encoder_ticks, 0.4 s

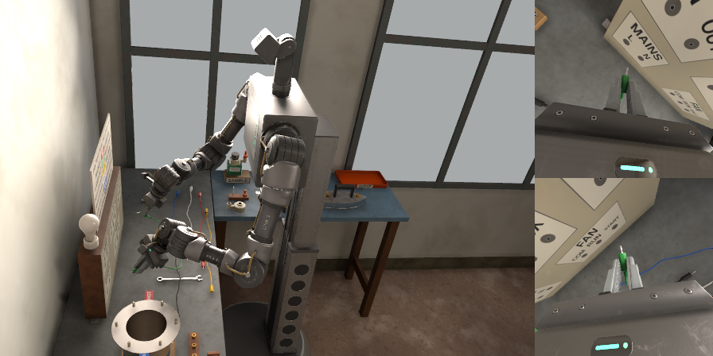R joints 24 9 -52 97 -5 -94 85, 517 -77 172, 44 -13 -89, -45 -89 -10, 12. L joints 10 24 -23 106 -43 -69 103, 515 223 157, 54 -6 -84, 41 -85 32, 12. Torso joints 942. Base. Camera 401 1463 1317, -20 -83 -52, -98 16 12
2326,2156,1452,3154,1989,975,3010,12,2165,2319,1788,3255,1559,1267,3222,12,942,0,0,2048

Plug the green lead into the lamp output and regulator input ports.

2346,2027,1491,3106,1907,1010,2863,0,2234,2340,1878,3253,1234,1447,3296,0,942,0,0,2048
